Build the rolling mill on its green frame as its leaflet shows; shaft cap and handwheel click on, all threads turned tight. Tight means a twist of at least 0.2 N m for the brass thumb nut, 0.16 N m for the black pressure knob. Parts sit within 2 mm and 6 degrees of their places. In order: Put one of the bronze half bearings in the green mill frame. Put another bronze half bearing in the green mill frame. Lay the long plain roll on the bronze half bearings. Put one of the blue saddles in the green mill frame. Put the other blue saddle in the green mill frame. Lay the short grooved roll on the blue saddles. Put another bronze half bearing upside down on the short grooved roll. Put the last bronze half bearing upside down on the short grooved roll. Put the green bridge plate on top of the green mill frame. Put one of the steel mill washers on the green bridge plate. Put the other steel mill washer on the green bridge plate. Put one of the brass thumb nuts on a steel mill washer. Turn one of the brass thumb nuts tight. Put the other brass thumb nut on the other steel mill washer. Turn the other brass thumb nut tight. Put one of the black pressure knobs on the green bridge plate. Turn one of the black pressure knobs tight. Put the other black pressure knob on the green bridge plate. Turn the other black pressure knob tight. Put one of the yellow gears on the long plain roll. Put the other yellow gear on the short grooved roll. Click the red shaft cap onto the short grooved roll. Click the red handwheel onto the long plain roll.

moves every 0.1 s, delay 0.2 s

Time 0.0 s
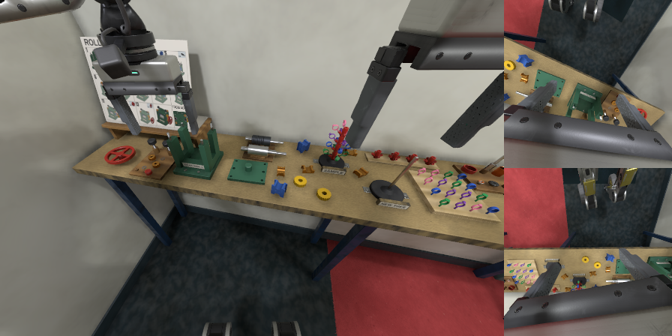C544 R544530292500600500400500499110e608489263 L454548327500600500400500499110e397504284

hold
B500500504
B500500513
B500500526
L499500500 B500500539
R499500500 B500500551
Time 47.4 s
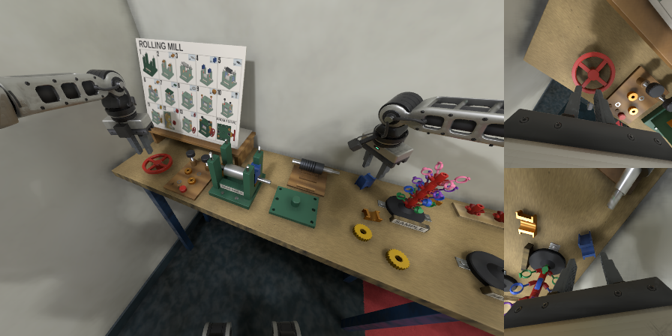C544 R595595345525597508468500595044e613526278 L408590363500600500600500500024e400523292

R500517501
R500523500
R499522499
R499517499
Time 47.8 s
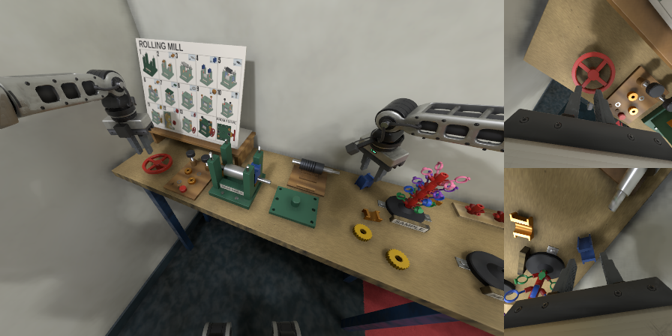C544 R595600345525597508468500595044e613527278 L408590363500600500600500500024e400523292

R500511500
hold
R500502500500500500476
hold
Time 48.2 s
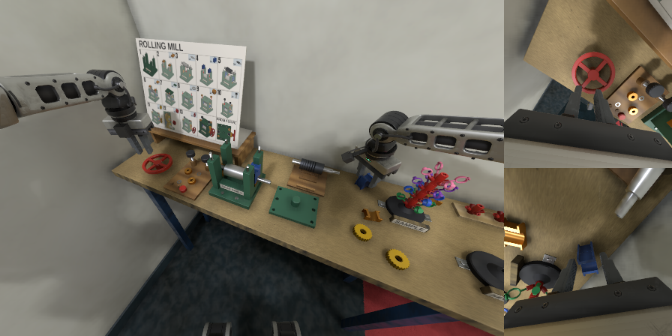C544 R595607345525597508468500595044e612530280 L408590363500600500600500500024e400523292

R500500500
hold
R500498500
R500487500500500500490
R500473500
R499455500e504482493
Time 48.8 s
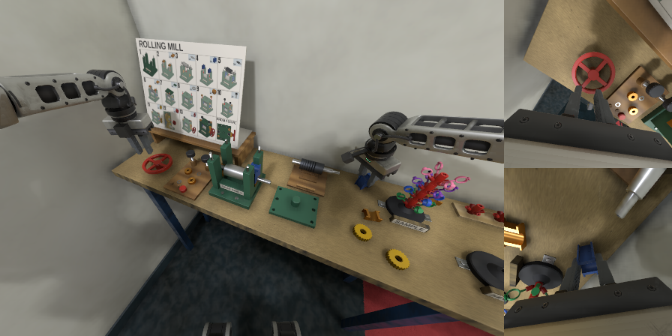C544 R595607345525597508468500595028e612530280 L408590363500600500600500500024e400523292

R498443500e503477493
R494437500500499500500
R486440500500497500500
R469452501500494500500
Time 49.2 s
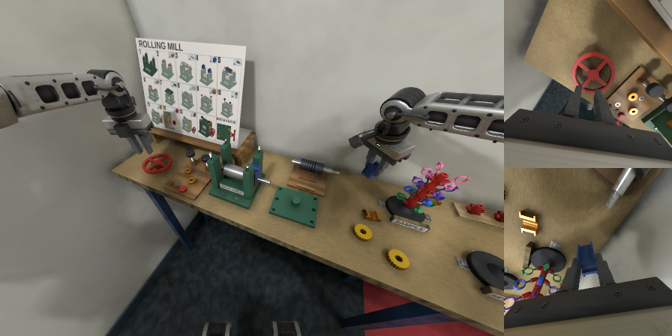C544 R594590345524597508468500595028e614523277 L408590363500600500600500500024e400523292

R453466502499491501500
R442481503499488501500
R437490504500487501500e474489524
R435495503500487500500e469490526
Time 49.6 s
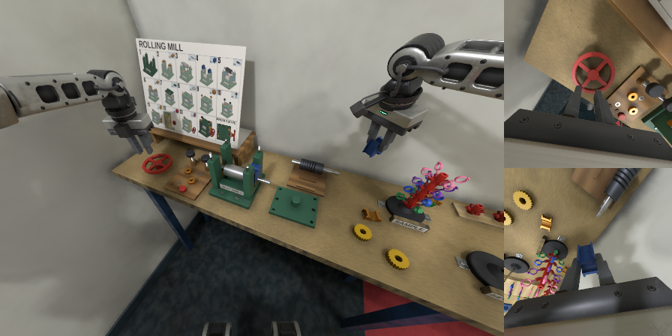C544 R582569345523597510460500592028e610516280 L408590363500600500600500500024e400523292

R435496503500487500500e465490526
R434497502500487501500
R434495503500487501500
R434495503500487501500
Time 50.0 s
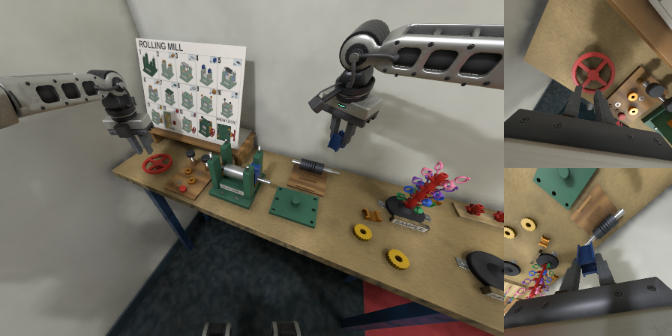C544 R555566347521597513443501582028e597512291 L408591363500600500600500500024e400523292

R435495503500487500500
R435496503501487500500
R435496503501487500500
R435495503501487500500
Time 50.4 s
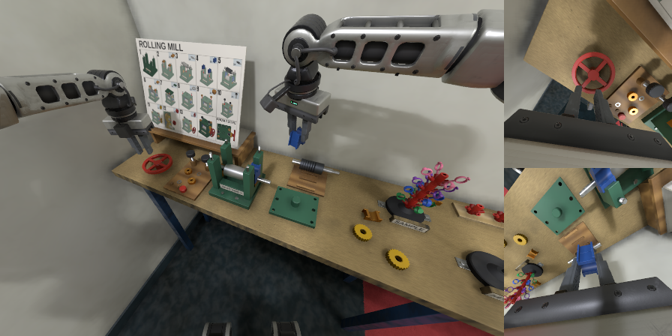C544 R527565348517597517429501570028e579510300 L408591363500600500600500500024e400523292

R435495502501487500500
R437496502501487500500
R441496502501488500500
R450498503501490500500
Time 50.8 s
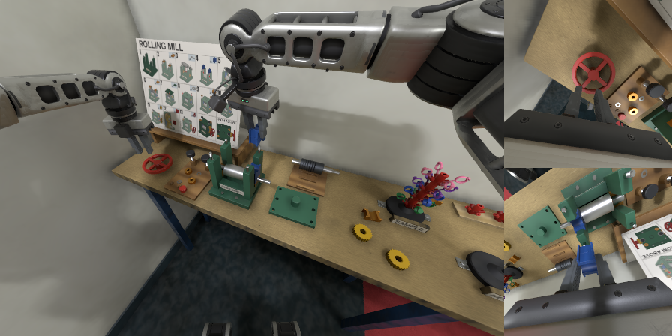C544 R499563349514597520417500555028e556510305 L408591363500600500600500500024e400523292

R461501502501492500500
R477511502501495500500
R490520501
R497520501
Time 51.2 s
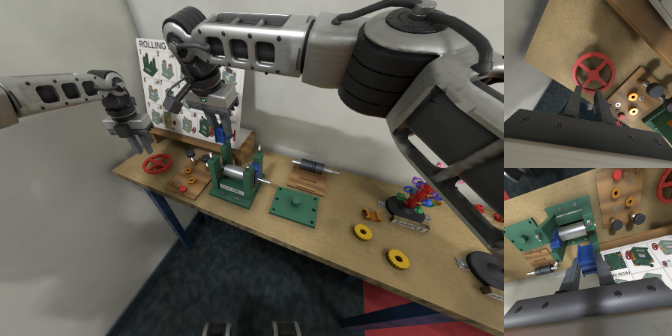C544 R477563350511597523409501542028e535512303 L408591363500600500600500500024e400523292

R499514500
R500507500
hold
hold
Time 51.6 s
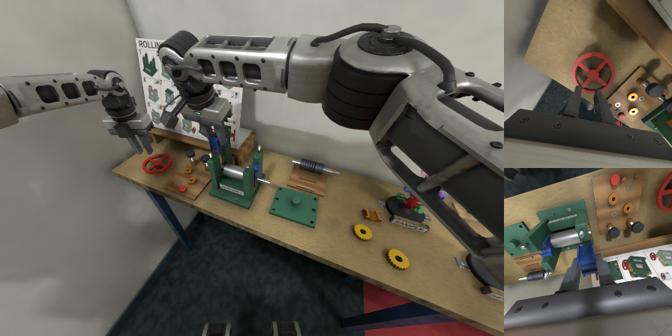C544 R474570350511597524408500540028e532517303 L408591363500600500600500500024e400523292

hold
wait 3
R500503500
R500507500500499500500
R500508499
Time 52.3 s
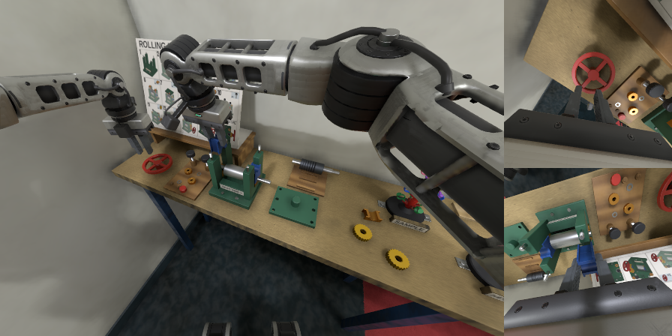C544 R475571350511597524409500540028e532517303 L408591363500600500600500500024e400523292

R500506499
hold
R500501500
hold
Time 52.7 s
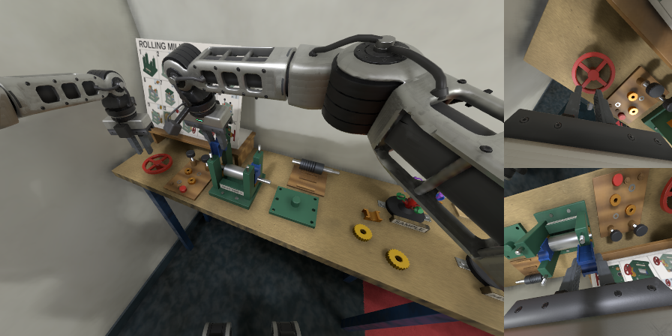C544 R474574350510597524408500540028e533518303 L408591363500600500600500500024e400523292

hold
R500511500
R500524500
R500532499
R500531499
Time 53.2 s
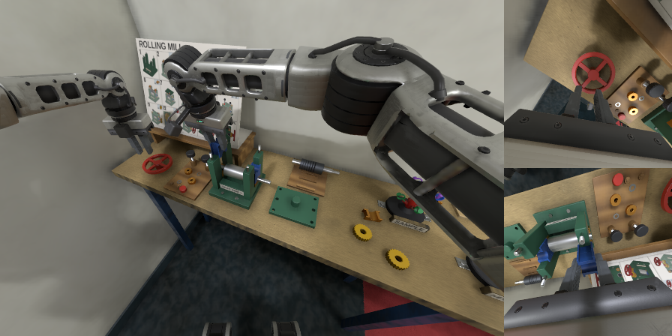C544 R475576350510597524408500540028e533519304 L408591363500600500600500500024e400523293

R500523499
R500514500
R500507500
R500503500500500500510
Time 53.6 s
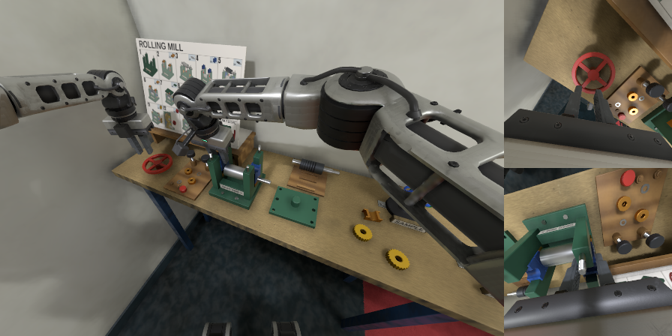C544 R475588350510597524408500540028e532526304 L408591363500600500600500500024e400523292

R500500500500500500509
hold
hold
R500498500
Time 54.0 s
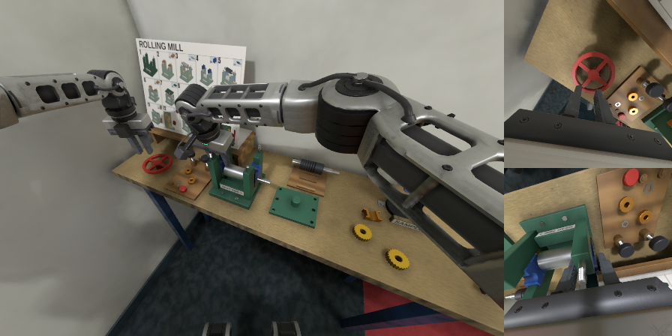C544 R474590350510597524408500540037e532527304 L408591363500600500600500500024e400523293

R500488500
R500475500
R500461500
R501453500500501500518
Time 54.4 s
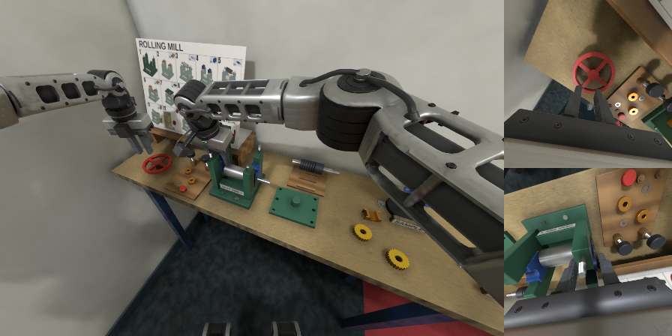C544 R474587350510597524408500540037e532526304 L408591363500600500600500500024e400523292

R505456501500503501500
R512467501500506502500
R526485503499513504500
R540500506498520505500
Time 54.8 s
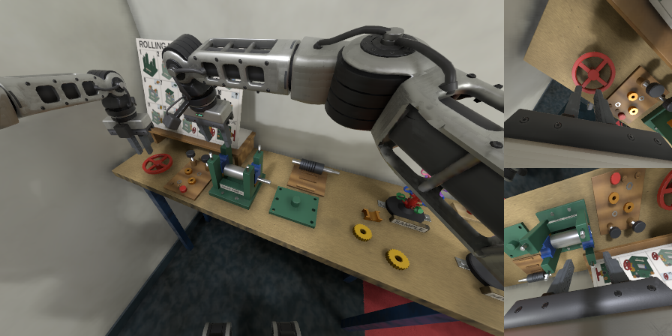C544 R476569350510597524409499542055e533517303 L408591363500600500600500500024e400523293

R551511508498526507500e547500507
R557516508498529508500
R560517508497530507500
R561518508497531507500
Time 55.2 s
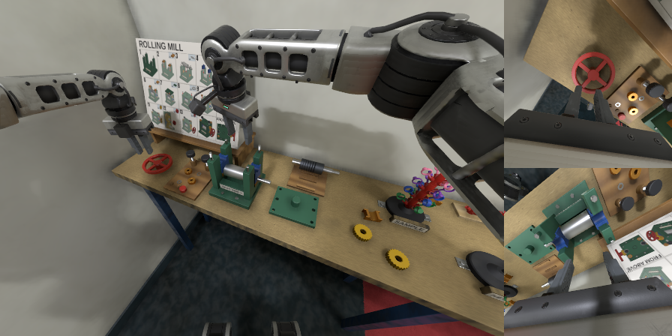C544 R494569353508598519427493568055e548514306 L408591363500600500600500500024e400523292

R560518509497531506500
R560517509497531506500
R560517508496531505500
R560517508496531504500
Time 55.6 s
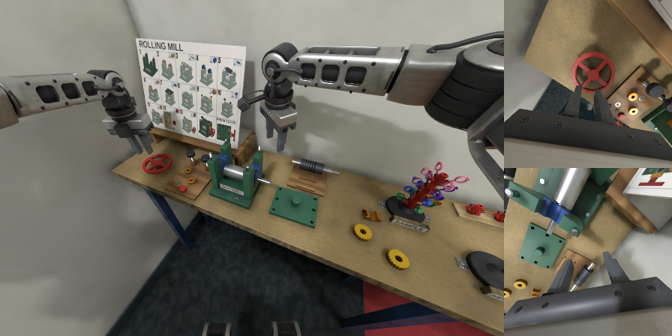C544 R519577357505599512466491593055e570518305 L408591363500600500600500500024e400523292

R558517508496530504500
R553517508496529503500
R540521506497526502500
R526524503497521502500
